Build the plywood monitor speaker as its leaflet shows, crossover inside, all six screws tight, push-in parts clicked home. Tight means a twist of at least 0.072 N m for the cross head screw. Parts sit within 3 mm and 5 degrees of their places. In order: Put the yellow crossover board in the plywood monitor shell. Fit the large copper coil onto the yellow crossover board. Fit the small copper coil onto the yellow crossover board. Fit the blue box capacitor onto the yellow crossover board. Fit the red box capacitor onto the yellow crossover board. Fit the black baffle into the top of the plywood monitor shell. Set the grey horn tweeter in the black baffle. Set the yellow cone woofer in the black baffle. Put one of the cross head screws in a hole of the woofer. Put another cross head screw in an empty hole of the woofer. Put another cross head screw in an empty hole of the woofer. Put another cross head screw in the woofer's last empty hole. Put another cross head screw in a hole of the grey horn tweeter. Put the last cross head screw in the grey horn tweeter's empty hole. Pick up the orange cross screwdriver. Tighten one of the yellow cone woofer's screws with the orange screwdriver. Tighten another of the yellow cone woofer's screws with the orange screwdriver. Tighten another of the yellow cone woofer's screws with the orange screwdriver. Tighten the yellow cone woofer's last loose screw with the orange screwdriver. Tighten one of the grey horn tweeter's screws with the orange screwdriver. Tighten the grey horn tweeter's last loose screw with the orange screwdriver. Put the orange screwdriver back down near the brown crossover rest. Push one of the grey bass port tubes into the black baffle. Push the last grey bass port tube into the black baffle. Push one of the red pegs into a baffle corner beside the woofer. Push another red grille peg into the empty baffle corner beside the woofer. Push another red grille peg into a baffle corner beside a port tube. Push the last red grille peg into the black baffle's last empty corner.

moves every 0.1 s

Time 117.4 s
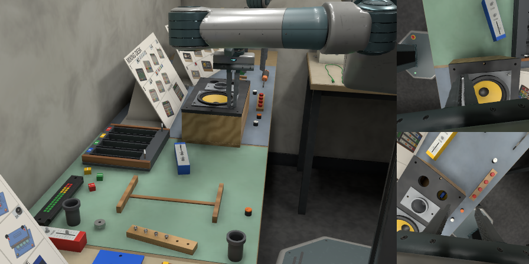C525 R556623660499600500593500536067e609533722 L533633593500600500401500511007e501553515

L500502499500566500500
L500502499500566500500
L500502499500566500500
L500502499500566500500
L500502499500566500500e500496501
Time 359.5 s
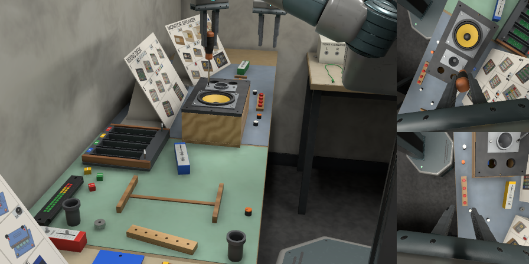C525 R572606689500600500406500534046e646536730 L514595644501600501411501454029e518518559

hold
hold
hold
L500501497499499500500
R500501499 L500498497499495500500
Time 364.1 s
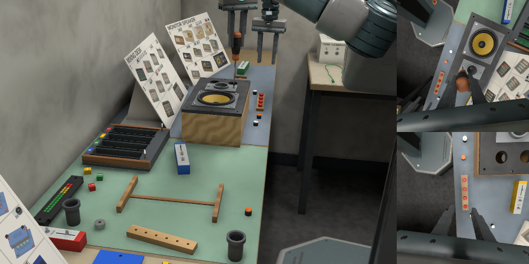C525 R573623689500600500406500534046e645542731 L538595640500600500403500475029e520511558

L500501497499567500500e492521501
L500501498499567500500
L500501498499568500500e494519502
L500501497499568500500
L500501497500568500500
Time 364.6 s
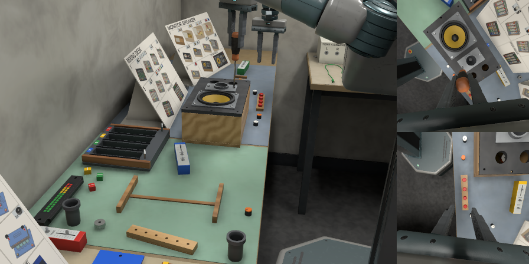C525 R573623689500600500406500534046e645542731 L538595640500600500427500568029e517519557

L500501497500567500500e495518502
L500501497499567500500
L500501498499568500500
L501501498499568501500e498515504
L500501498499564500500
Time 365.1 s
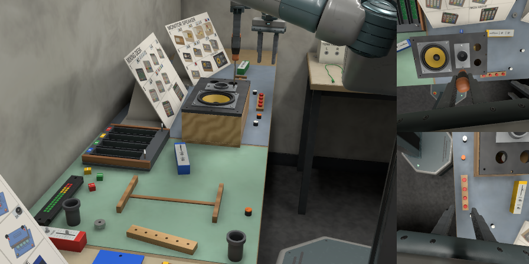C525 R573623689500600500406500534046e645542731 L538595640500600500519500598029e515526558

L500501497500545500500
L500501497500524500500
hold
hold
hold
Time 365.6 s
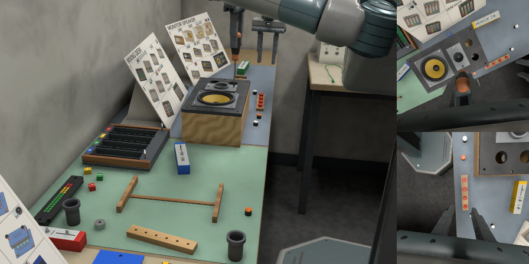C525 R573623689500600500406500534046e645542731 L538595640500600501547499588029e514528557

L501489498
L501479498499496500500
L501478498499478500500e506482502
L501487499500456500500e506482502
L500495499500441500500e505484501
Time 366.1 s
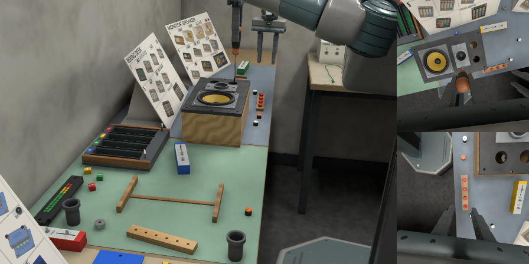C525 R573623689500600500406500534046e645542731 L538589640500600500517500599029e516523557

L500498499500435500500e505486501
L500499498500433500500
L501499498500433500500
L501498498500433500500e506485500
L501498498500433500500
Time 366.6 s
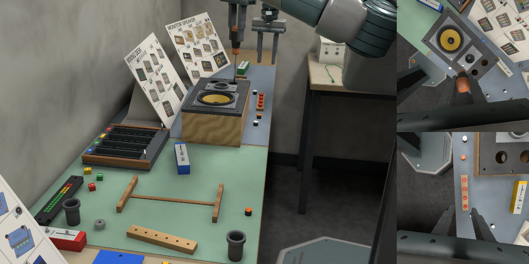C525 R573623689500600500406500534046e645542731 L537589640500600500427500568029e518517557

L501498498500433500500e509481502
L501499499500433500500
L501499499500433500500
L500499499500433500500e510482503
L501498498500433500500
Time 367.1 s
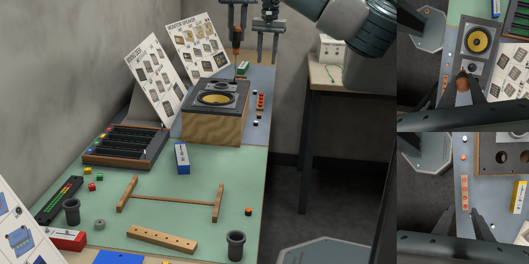C525 R573623689500600500406500534046e645542731 L537589640500600500403500474029e521509557

L501498498500433500500e513479503
L501499498500433500500
L501499499500433500500e515480504
L500498499500433500500
L500498499500433500500e518478505
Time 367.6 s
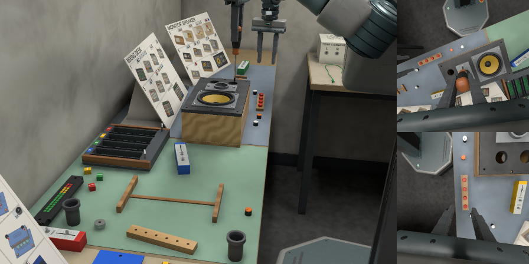C525 R573623689500600500406500534046e645542731 L538589640500600499470500405029e527499558

L501498498500433500500
L501499498500433501500
L501499498500433501500e522479507
L500499498500433501500
L500498499501433500500e527479510
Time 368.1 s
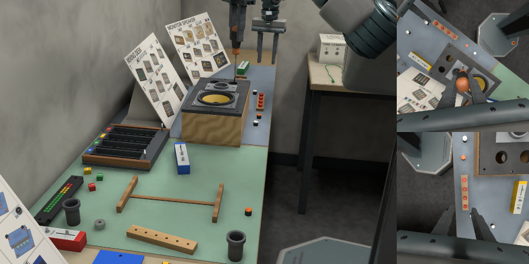C525 R573623689500600500406500534046e645542731 L538589640500600499565499424029e536490561

L501498499501437500500
L501498499501456500500
L501499498500477500500
L500499498
hold
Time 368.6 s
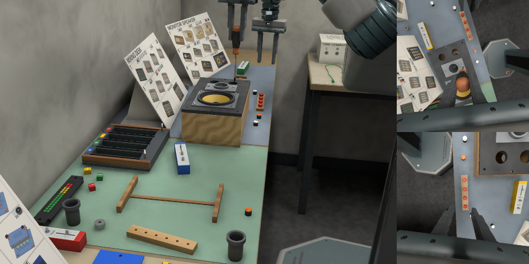C525 R573623689500600500406500534046e645542731 L538589640500600500593500464029e543484563

hold
L500507499500500501500e493509504
L500515500e487516504
L500518500
L500514499
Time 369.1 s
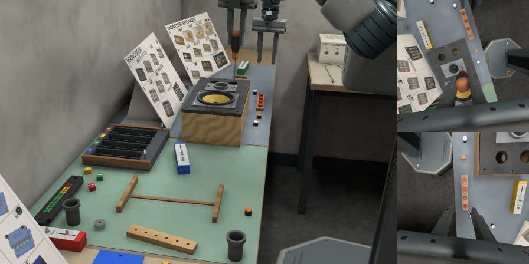C525 R573623689500600500406500534046e645542731 L537594640500600499593500464029e540488564

hold
L500503497501503500500
L500501497500522501500
L499501498500544500500e482517496
L499501498500560500500
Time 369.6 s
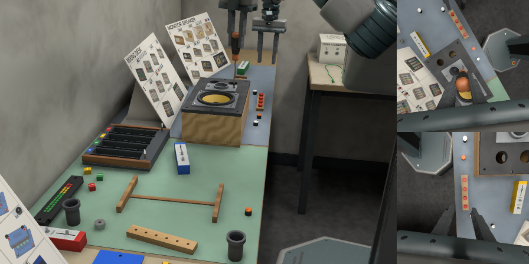C525 R573623689500600500406500534046e645542731 L537595640500600500578500437029e537490563

L499501498500566500500
L500501498500567500500e477527495
L500501498500567500500
L500501498500568500500e481526498
L499501498500568500500
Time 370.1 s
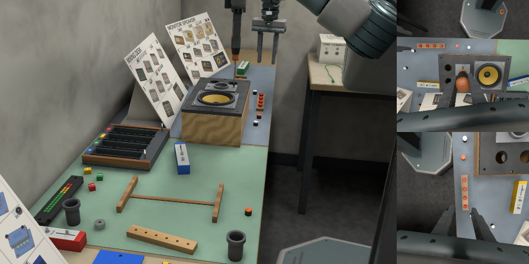C525 R573623689500600500406500534046e645542731 L537595640500600500500500400029e527500559

L499501498500568500500
L499501498500568500500e486525500
L500501498500568501500
L500501498500568501500
L500501498500567501500e491521502
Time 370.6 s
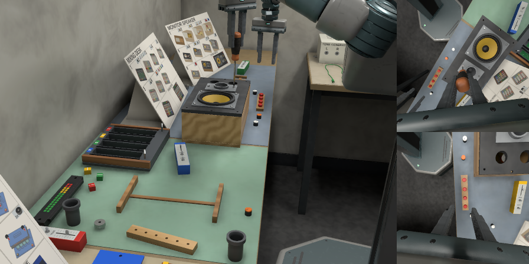C525 R573623689500600500406500534046e645542731 L537595640500600500415501447029e521510558

L499501498500567501500
L499501497500568501500
L499501497500568501500e492522502
L499501498500568501500
L499501498499568501500e496517504
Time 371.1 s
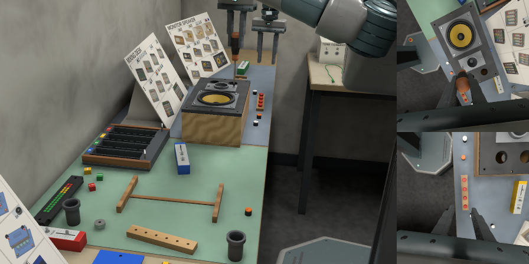C525 R573623689500600500406500534046e645542731 L537595640501600501415500552029e517519557

L499501498499568501500
L500501498500568501500
L499501497500567501500e497514503
L499501497500567501500
L499501497500568501500
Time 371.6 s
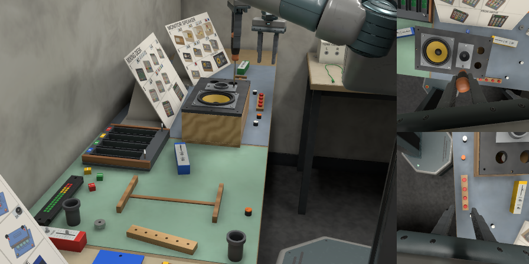C525 R573623689500600500406500534046e645542731 L537595640501600501498499600029e515525557

L499501498500564501500e498514504
L499501498500546501500
hold
hold
hold
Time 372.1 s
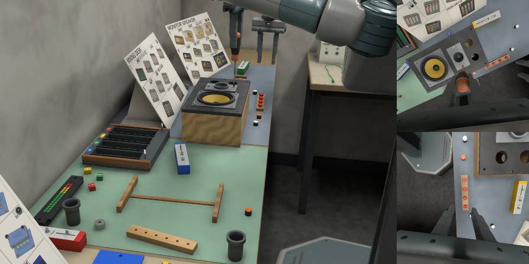C525 R573623689500600500406500534046e645542731 L537595640501600501546499589029e514528557

hold
L500489498
L500479498499497501500
L500478498499478501500
L501487498500457501500e505484500
L501495498500441501500e505485500
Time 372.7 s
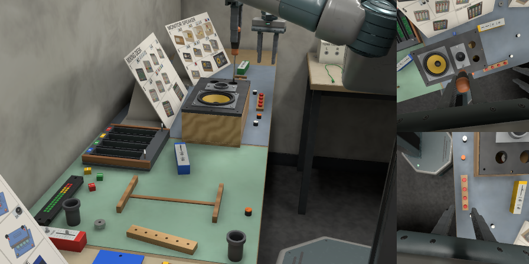C525 R573623689500600500406500534046e645542731 L537589640500600500526500597029e516524557

L501498498500435500500e505485500
L501498499500433500500
L501499499500433500500e506486501
L500499499500433500500
L501499498500433500500e507483500
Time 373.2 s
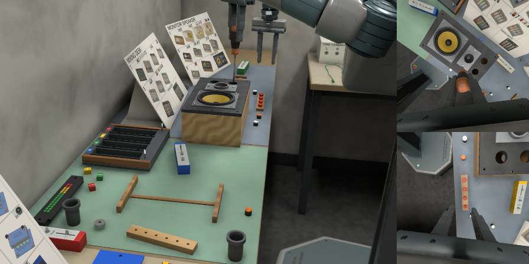C525 R573623689500600500406500534046e645542731 L537589640500600500434500575029e518517557

L501498498500433500500
L501498498500433500500
L501498499500433500500e509483502
L500499499500433500500
L500499499500433500500e512480502
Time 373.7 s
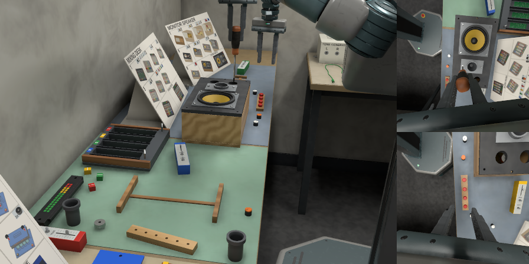C525 R573623689500600500406500534046e645542731 L537589640500600500401500484029e521509557

L501499498500433500500
L501498498500433500500
L501498498500433501500e514480504
L501499499500433500500
L501499499500433500500e518477505
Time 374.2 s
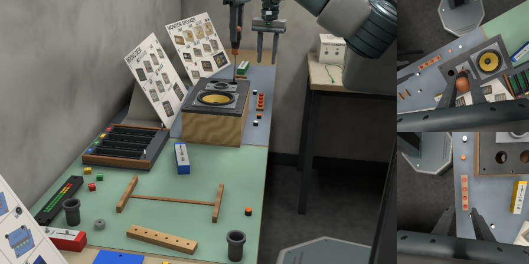C525 R573623689500600500406500534046e645542731 L537589640500600499461500408029e527500558

L501499498501433500500
L500498498500433501500
L500498498500433501500e522479508
L500498498500433500500
L501498499501433500500e527479510
